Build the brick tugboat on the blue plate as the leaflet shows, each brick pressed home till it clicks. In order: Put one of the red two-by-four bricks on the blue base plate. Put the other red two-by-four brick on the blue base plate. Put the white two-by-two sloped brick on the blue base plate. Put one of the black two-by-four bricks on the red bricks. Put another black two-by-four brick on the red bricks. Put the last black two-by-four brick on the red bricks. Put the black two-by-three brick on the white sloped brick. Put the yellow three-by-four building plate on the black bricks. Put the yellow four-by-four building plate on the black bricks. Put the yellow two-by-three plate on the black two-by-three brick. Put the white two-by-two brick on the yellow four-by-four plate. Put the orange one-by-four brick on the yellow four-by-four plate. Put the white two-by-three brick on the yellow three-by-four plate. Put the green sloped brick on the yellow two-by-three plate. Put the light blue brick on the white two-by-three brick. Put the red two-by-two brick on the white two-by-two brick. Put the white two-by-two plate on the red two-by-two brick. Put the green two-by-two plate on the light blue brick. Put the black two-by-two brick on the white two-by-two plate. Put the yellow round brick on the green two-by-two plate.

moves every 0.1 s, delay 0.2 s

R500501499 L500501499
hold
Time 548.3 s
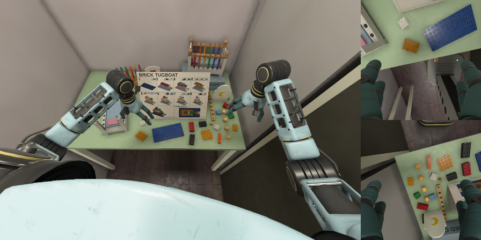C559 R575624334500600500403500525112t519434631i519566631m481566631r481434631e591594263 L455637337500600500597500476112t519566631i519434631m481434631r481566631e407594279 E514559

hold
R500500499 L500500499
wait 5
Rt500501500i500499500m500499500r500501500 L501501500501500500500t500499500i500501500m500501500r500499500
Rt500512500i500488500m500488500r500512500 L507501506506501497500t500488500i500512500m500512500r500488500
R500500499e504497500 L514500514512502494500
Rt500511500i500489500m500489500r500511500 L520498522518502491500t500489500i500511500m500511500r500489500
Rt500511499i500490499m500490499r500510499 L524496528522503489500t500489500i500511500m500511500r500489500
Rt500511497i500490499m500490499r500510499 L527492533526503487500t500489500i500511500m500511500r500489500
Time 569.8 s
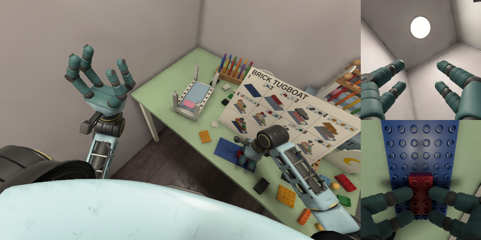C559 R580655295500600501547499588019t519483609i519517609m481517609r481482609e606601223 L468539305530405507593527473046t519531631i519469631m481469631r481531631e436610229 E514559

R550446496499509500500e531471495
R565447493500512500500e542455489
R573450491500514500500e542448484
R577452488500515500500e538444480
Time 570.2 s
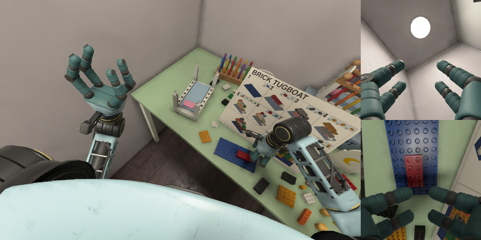C559 R589640295500600500551500586019t519483609i519518609m481517609r481483609e611596222 L468539305530405507593527473046t519531631i519469631m481469631r481531631e436610229 E514559

R577452486499516500500e531443479
R577452484499516500500
R577454481500516499500
R578459478500516499500
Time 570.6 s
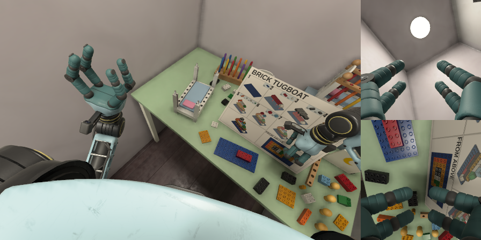C559 R613624291500600500565500576019t519483609i519518609m481517609r481483609e624579216 L468539305530405507592527473046t519531631i519469631m481469631r481531631e436610229 E514559

R579471475500516499500
R580489471499516499500
R579510468499516499500
R576528465499516499500
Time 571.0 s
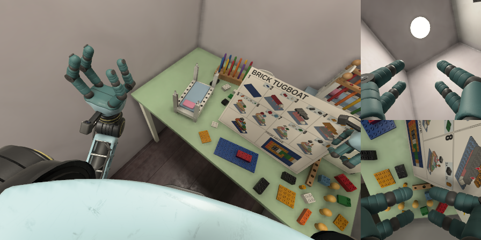C559 R639610285499600501577500563019t519483609i519518609m481517609r481483609e628568210 L468539305530405507592527473046t519531631i519469631m481469631r481531631e436610229 E514559

R573542464499516499500
R569551463499515499500
R561559465499513498500
R548567470499511498500
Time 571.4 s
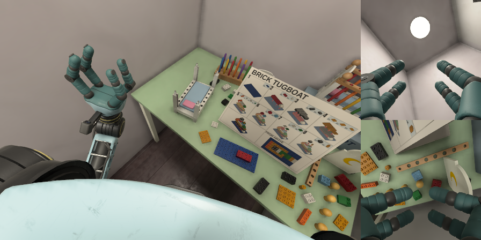C559 R664615275498600501588501548019t519483609i519518609m481517609r481483609e627569208 L468539305530405507592527473046t519531631i519469631m481469631r481531631e436610229 E514559

R533572478499508498500
R519571487
R508562494
R502551498
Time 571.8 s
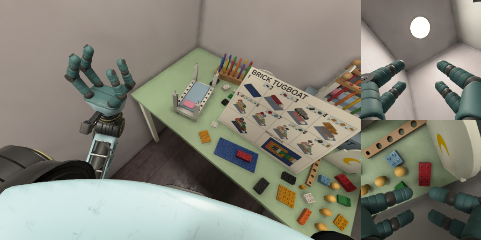C559 R681634265498600501593501536019t519483609i519518609m481517609r481483609e626573213 L468539305530405507592527473046t519531631i519469631m481469631r481531631e436610229 E514559

R499536499
R498522500
hold
hold
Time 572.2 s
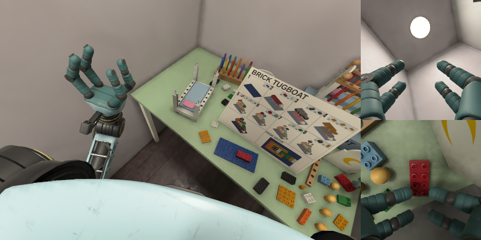C559 R684652263499600500594501534019t519483609i519518609m481517609r481483609e624579219 L468539305530405507592527473046t519531631i519469631m481469631r481531631e436610229 E514559

hold
hold
R499505499
R498509499
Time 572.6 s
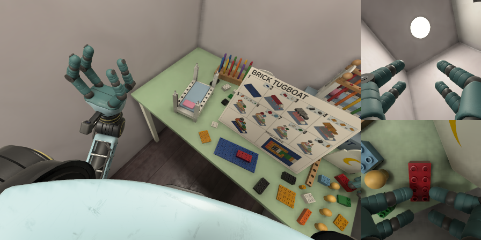C559 R684654263500600500594500534019t519483609i519518609m481517609r481483609e624580220 L468539305530405507593527473046t519531631i519469631m481469631r481531631e436610229 E514559

R498511499
R499510500
R500508500
R499506500
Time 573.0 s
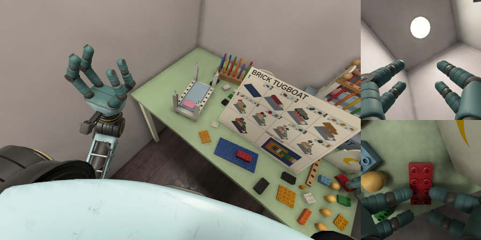C559 R683656263500600500594500535019t519483609i519518609m481517609r481483609e623581221 L468539305530405507593527473046t519531631i519469631m481469631r481531631e436610229 E514559

R499504500
hold
hold
Rt500505500i500495500m500496500r500505500
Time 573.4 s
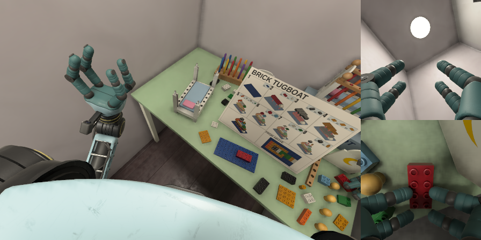C559 R683658263500600500594500535019t519483609i519518609m481517609r481483609e623581222 L468539305530405507593527473046t519531631i519469631m481469631r481531631e436610229 E514559

Rt500504498i500494497m500494497r500506497
Rt500508494i500487491m500486491r500513491
Rt500512490i500481484m500481484r500518484
Rt500510493i500485488m500488491r500512491
R500497500t500508496i500488492m500497500r500503500
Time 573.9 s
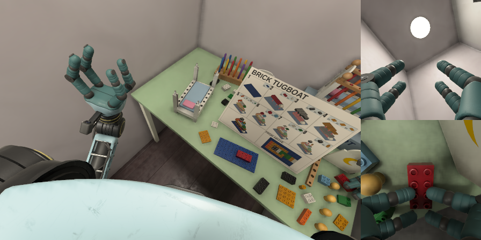C559 R683658263500600500594500535013t519486608i519514608m481511607r481489606e623581222 L468539305530405507593527473046t519531631i519469631m481469631r481531631e436610229 E514559

R500494500t500507496m500499501r500501501
R499489500t500506497i500489493r500501501
R499485499t500505497i500490494m500499500r500501500
R499482499i500492494m500501500r500500501
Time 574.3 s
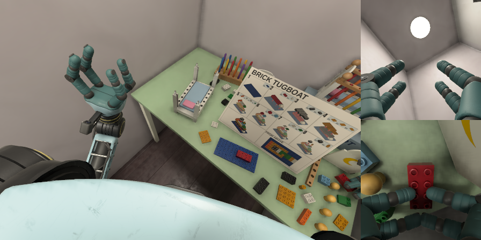C559 R684658263500600500594500535012t519486608i519514609m481506604r481494604e623581222 L468539305530405507593527473046t519531631i519469631m481469631r481531631e436610229 E514559

R499483499t500504498i500493496m500501501r500499501
R499489500t500503498i500494496m500502501r500498501
hold
Rt500503499i500495497
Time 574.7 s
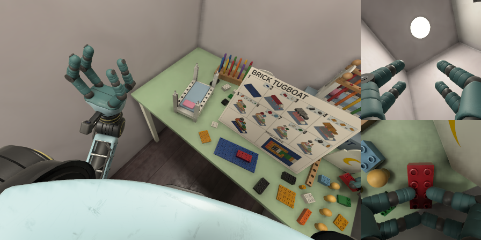C559 R683652263500600500594500535012t519486608i519514609m481507605r481493605e624579218 L468539305530405507593527473046t519531631i519469631m481469631r481531631e436610229 E514559

hold
Rt500503498i500494496
hold
R499494500
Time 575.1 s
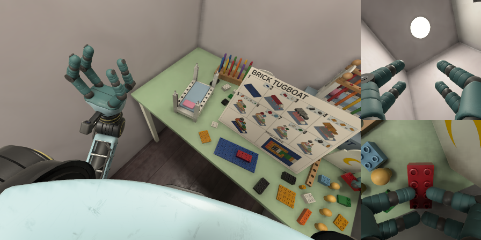C559 R683651263500600500594500535012t519486609i519514609m481508606r481491606e624579218 L468539305530405507593527473046t519531631i519469631m481469631r481531631e436610229 E514559

R499483500
R500470499
R500460499
R500458499
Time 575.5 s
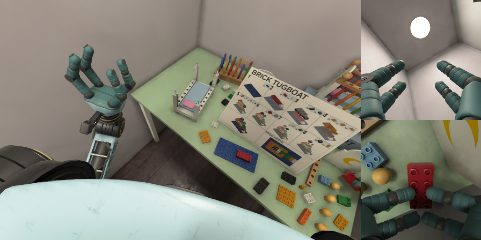C559 R683649263500600500594500535012t519486608i519514609m481508606r481491606e624578217 L468539305530405507592527473046t519531631i519469631m481469631r481531631e436610229 E514559

R499464500
R498475500
R499486500
R499494500500501500500
